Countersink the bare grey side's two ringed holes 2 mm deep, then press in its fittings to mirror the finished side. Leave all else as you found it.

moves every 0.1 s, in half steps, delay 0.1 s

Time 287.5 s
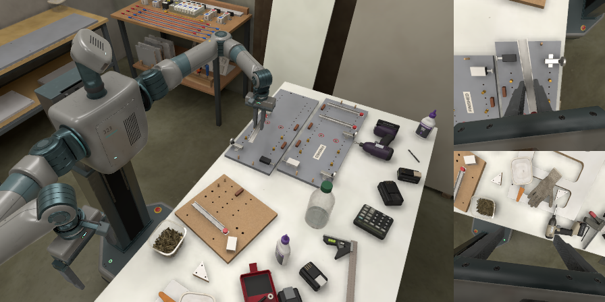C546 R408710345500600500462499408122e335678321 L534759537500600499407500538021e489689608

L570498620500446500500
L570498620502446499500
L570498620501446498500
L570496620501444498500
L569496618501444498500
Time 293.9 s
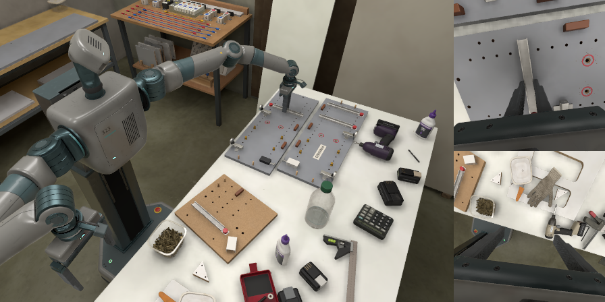C546 R407710344500600500462500408122e335679321 L578793610501600500447501415021e500696597

L498500499
hold
hold
hold
hold
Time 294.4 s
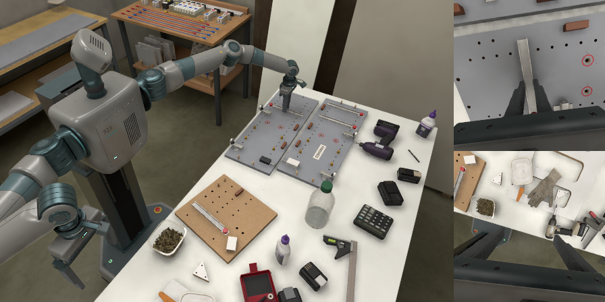C546 R408710345500600499462499408122e335679321 L578793610501600500447500415021e499696598

L498500499500500500510
L498500499500500500508
hold
hold
hold
hold
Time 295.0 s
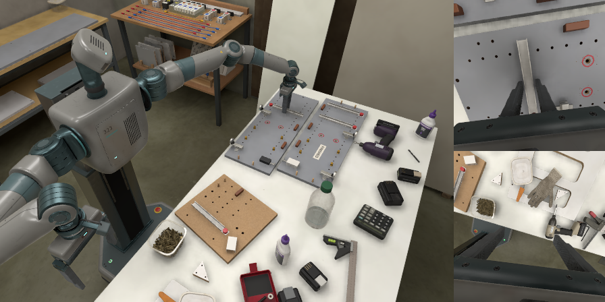C546 R408710345500600499462499408122e335679321 L579794610500600500447500415029e500696598

hold
hold
L498488501
L496480501
L489472505
L480470510
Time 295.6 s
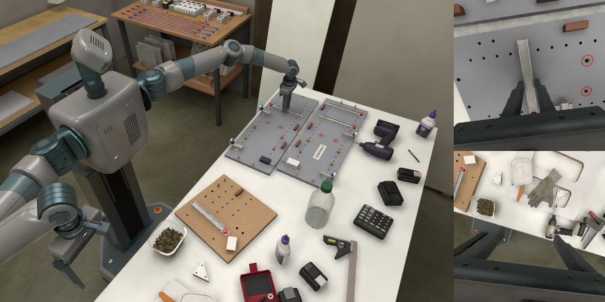C546 R408710345500600499462499408122e335678321 L579793610500600500447500415029e499695598

L462476521
L446486531
L439494535
L443496534
L460496521
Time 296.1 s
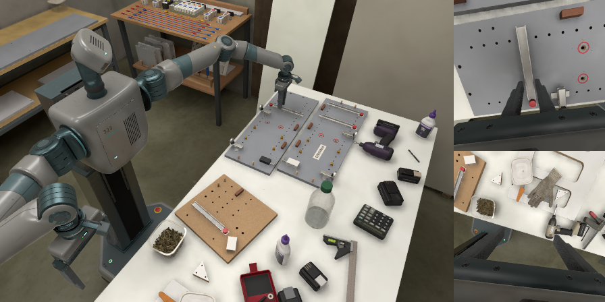C546 R408710345500600499462499408122e335679321 L571789615501600500447500415029e490693607

L478496510
hold
hold
hold
hold
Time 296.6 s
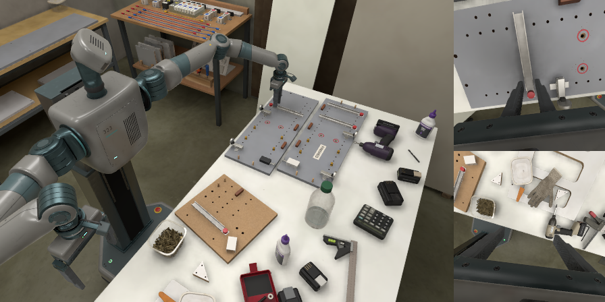C546 R408710345500600499462499408122e335679321 L566789618501600500447500415029e485694611

hold
L498500501500500500482
hold
L498502499
L498504499
L498510501
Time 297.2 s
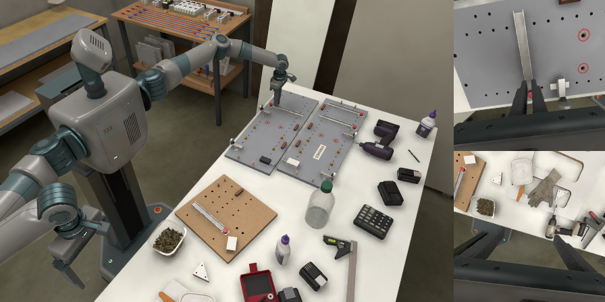C546 R408710345500600499462499408122e335679321 L566789618500600500447500415011e486694611

L498514501
L498520501
L498524501
L497532503
L497540503
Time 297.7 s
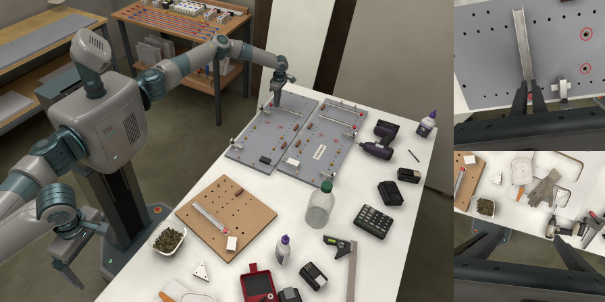C546 R407710344500600500462500408122e335678321 L566791618501600500447500415011e487694610

L497546503
L497550503
L497550503
hold
hold
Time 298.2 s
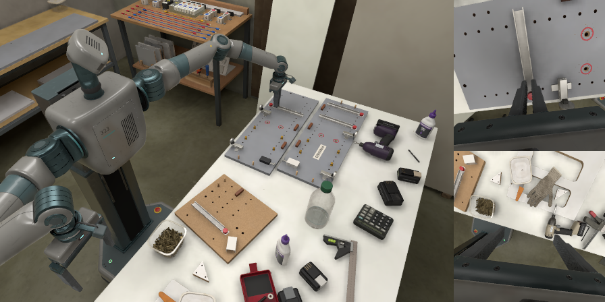C546 R406711344500600500462500408122e335678321 L566791618502600501447502415011e488694609

L497544503
L497534503
L497514503
L496492501
L495460495499502502500
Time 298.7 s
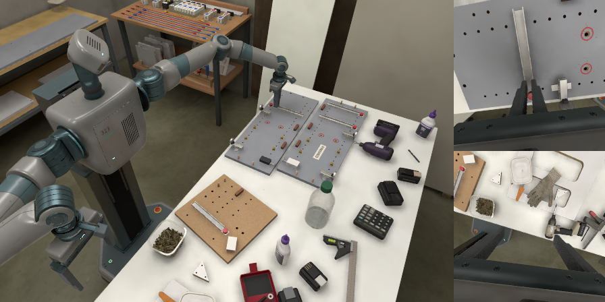C546 R407710344500600500462500408122e335678321 L566791618501600501447501415011e488694609

L493432489498504501500
L491434488
L490458494
hold
hold
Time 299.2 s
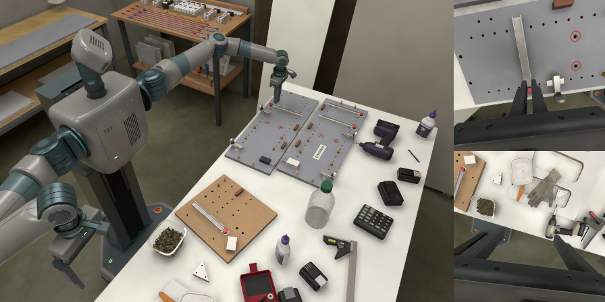C546 R407710345500600499462499408122e335679321 L565782617500600500445500416011e483693613

hold
hold
hold
L491458482502506499540
L486420462500510500540
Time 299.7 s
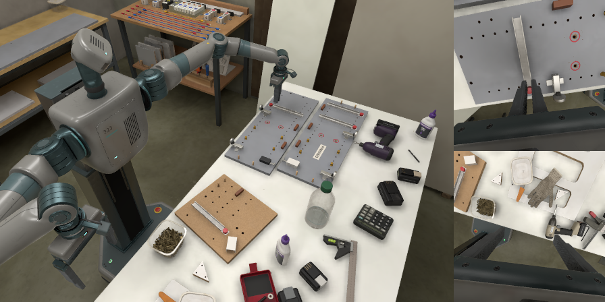C546 R408710345500600499462499408122e335678321 L565782617500600500445500416011e483693613

L480394443500514500529
L475392432500516500500
L471410417500518500500
L467432403500520500500
L461458388500520500500e494504502
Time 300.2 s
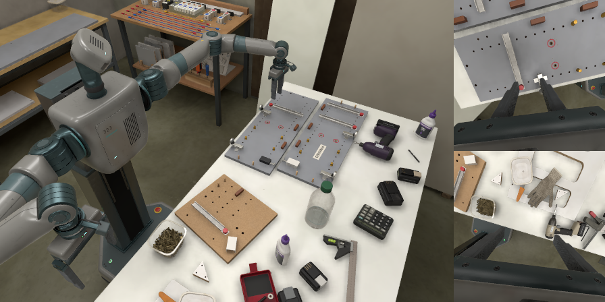C546 R408710345500600499462499408122e335678321 L562764606500600500438500422052e477692617

L458478377500520500500e501504498
L456490369498520501500e507502494
L455496365499518502500e516496489
L454498363499518502500e526494482
L454498361499520502500
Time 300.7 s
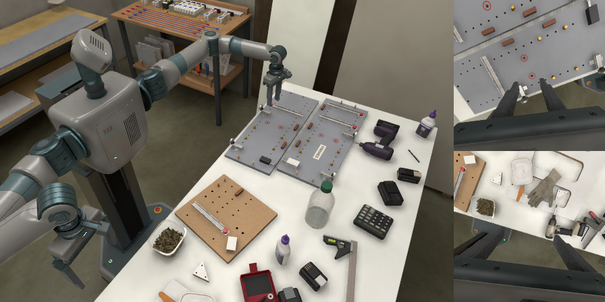C546 R408710345500600499462499408122e335679321 L554759580501600501427501432052e477693617

L454500363498520501500
L453500364498520501500
L453500364498518501500
L454498363499518502500
L454498363499518502500e563480443
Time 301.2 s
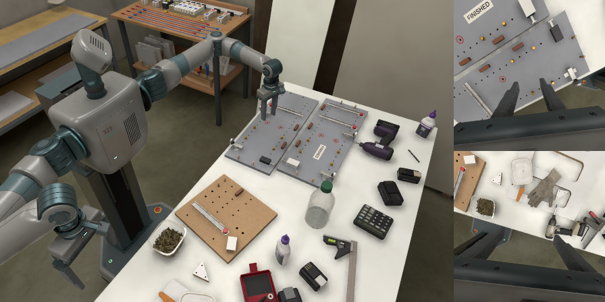C546 R408710345500600499462499408122e335679321 L545759551501600501418501443052e485691612

L455498365498520501500e568478436
L455498365498520501500e568476432
L455498365498520501500e572478422
L455498365498518501500e573478416
L455498365498518501500e572478408
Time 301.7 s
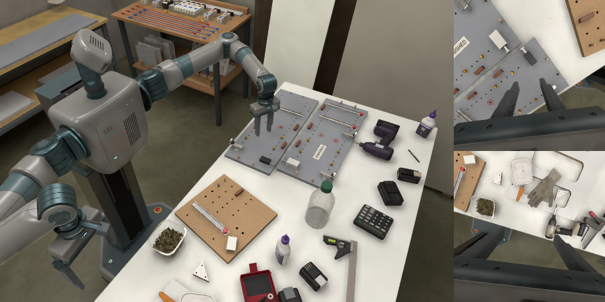C546 R408710345500600499462499408122e335679321 L536759522500600501411501455052e499686599

L455500365498518501500e572480398
L456498367498520501500e569482388
L455498365500520500500e567484380
L455498365498520501500e560482378
L454498368498518501500
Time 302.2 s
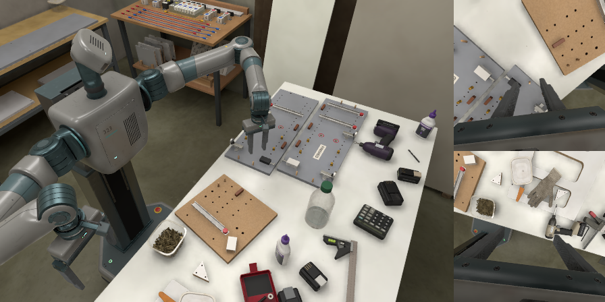C546 R408710344500600499462499408122e335678321 L527759493500600500405501468052e514682577

L456500367498518501500
L456498367498518501500
L456498367500520500500e534492358
L456498367500520500500e525488356
L456498367498520501500
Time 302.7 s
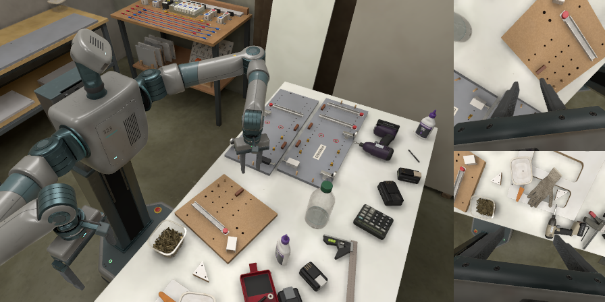C546 R408710344500600499462499408122e335678321 L518759465500600500402500481052e524679549

L456498367498518501500
L456498367498518501500
L456500367498518501500
L457500366498520499500e485500361
L459506370498520499500
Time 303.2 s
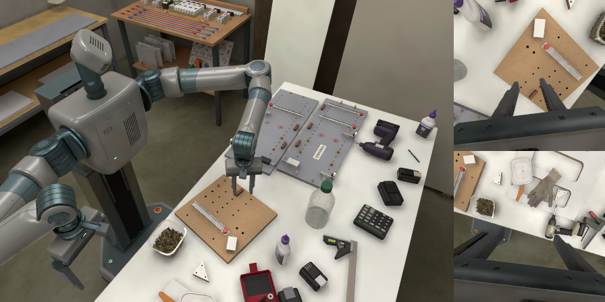C546 R408710344500600499462499408122e335679321 L508759433500600501400500496052e525679512

L459518379498520499500
L462538390498518501500
L467560403498518501500
L475578422498516499500
L481584439498514499500e477556430
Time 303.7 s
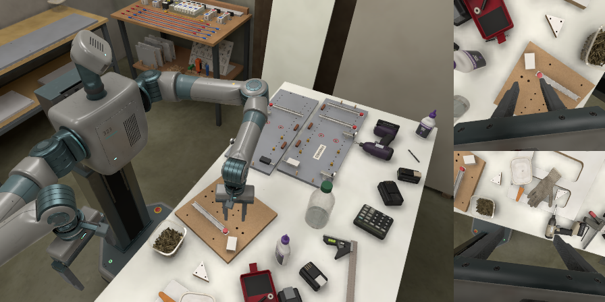C546 R407710344500600500462500408122e335679321 L501764410499600501400499509052e521683492

L487576460498510499500e482544449
L491558475498508499500e487534466
L495536491
hold
hold
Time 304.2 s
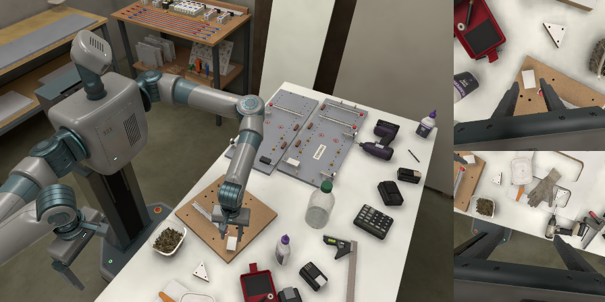C546 R407710344500600500462500408122e335679321 L498779401500600500401500517052e517691481

hold
hold
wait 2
L502500506
hold
hold
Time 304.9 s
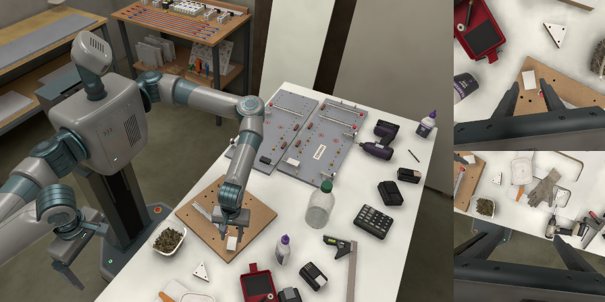C546 R407710344500600500462500408122e335679321 L498780401500600500401500517052e517692481

hold
hold
L499510502
L499524502
L499536502
L501542502
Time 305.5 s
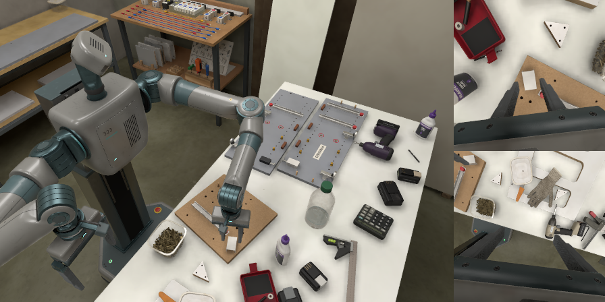C546 R407710344500600500462500408122e335679321 L498782401500600500401500517052e517693482

L501544504
L501540504500500500500
L499534504
L499524502
hold
